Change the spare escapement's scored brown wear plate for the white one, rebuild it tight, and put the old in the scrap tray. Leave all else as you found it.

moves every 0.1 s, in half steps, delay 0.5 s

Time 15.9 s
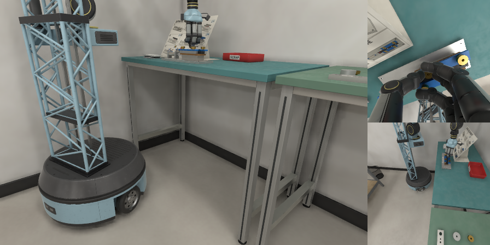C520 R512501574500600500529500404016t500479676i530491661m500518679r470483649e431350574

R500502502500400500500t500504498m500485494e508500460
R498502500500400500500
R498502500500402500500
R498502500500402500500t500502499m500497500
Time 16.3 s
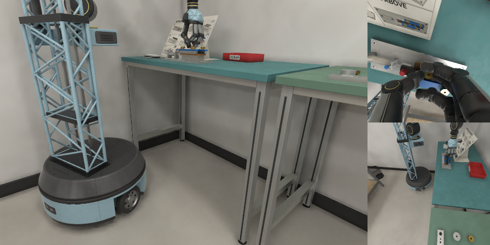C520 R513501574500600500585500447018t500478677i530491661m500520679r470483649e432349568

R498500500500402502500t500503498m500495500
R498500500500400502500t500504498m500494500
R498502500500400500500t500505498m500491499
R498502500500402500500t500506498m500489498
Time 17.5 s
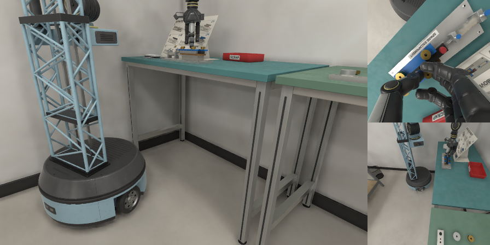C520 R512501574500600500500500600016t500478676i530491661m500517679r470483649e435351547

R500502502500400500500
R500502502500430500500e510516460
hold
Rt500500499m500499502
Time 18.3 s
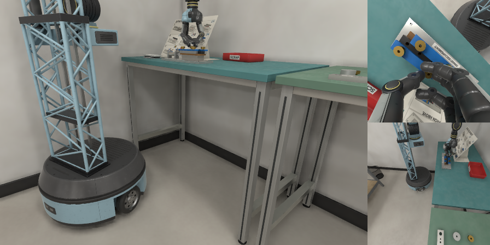C520 R513501574500600500402500519015t500479676i530491661m500518677r470483649e438355530

Rt500491500m500509497
Rt500502501m500503499
Rt500508501m500500501
Rt500508501m500498501
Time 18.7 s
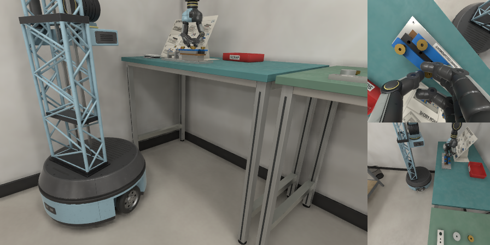C520 R512501574500600500401500517021t500476676i530491661m500520679r470483649e438356529

Rm500498501
hold
hold
hold
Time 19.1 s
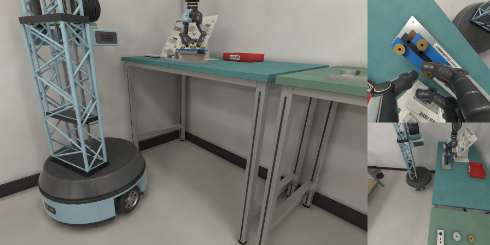C520 R512501574500600500401500517042t500463675i530491661m500529677r470483649e438356529

R500496500500514500500
R500494500500532500500
R500494500500560500500
R500494500500586500500
R500496500500600500500
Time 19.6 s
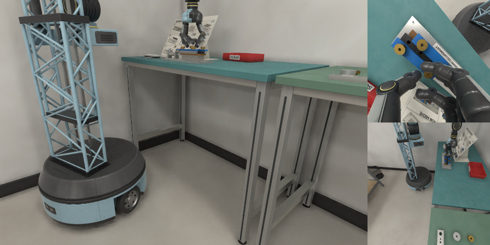C520 R512501574500600500401500517033t500471676i530491661m500527678r470483649e438356529

R500498500500602500500
R500500500500600500500
R500500500500598500500
R500498500500598500500
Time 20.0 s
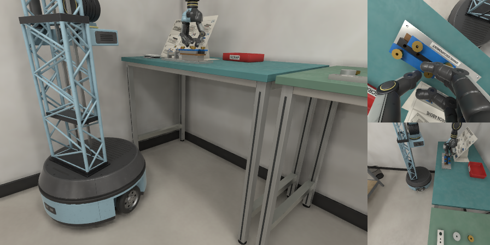C520 R512500574500600500408500539033t500471676i530491661m500527678r470483649e437354532

R500498500500598500500
R498500500500596500500e495496528
R498500500500596500500
R500500498500596500500
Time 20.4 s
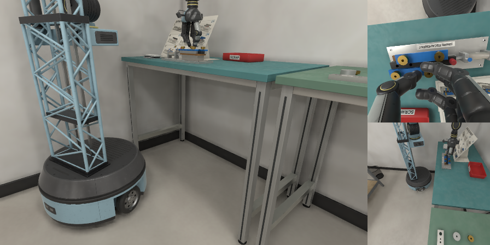C520 R513500574500600500457500590033t500471676i530491661m500527678r470483649e435351542

R500500502500598500500
R500500502500598500500
R500500500500596500500
R500500500500596500500
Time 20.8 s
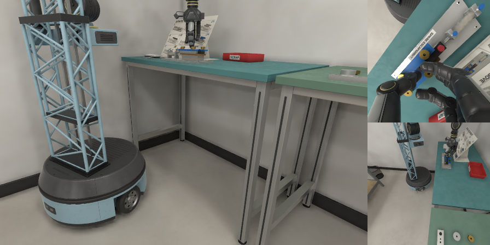C520 R513500574500600500526500596033t500471676i530491661m500527678r470483649e434350549

R500500500500598500500
R500500500500598500500
R500500500500596500500
R500500500500596500500e497500524
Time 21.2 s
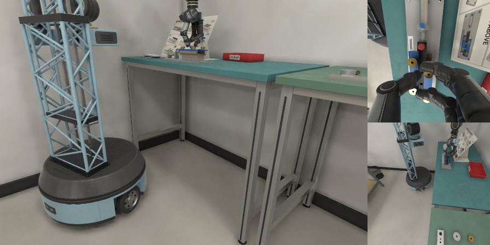C520 R512500574500600500587500548033t500471676i530491661m500527678r470483649e432349558

R498500500500596500500
R498500498500598500500
R500500500500598500500
R500502500500596500500
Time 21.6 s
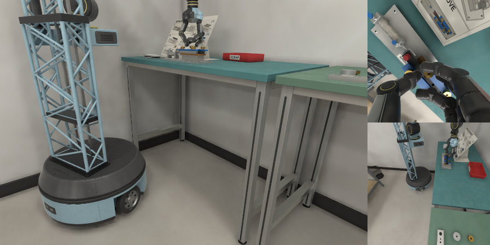C520 R513500574500600500599500489033t500471676i530491661m500527678r470483649e432349563

R500506500500596500500
R500508500498592500500
R500506500498562500500
R500502500500526500500
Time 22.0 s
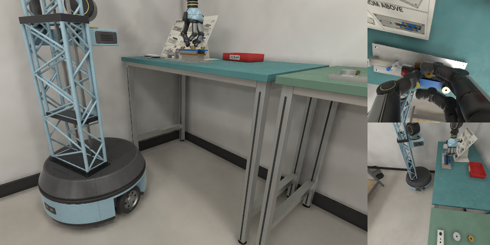C520 R512500574500600500568500427033t500471676i530491661m500527678r470483649e431349569

hold
hold
Rt500508500m500492500
Rm500490500
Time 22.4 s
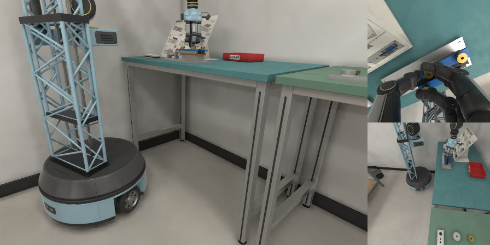C520 R513501574500600500506500400033t500471676i530491661m500527678r470483649e431350576

hold
Rm500494500
Rt500504499m500492499
Rt500506499m500488498
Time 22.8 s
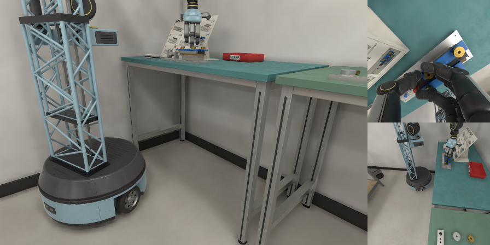C520 R513501574500600500494500400033t500471676i530491661m500527678r470483649e431350578

Rt500508498m500485497
Rt500510498m500483495
Rt500511497m500481493
Rt500512496
hold
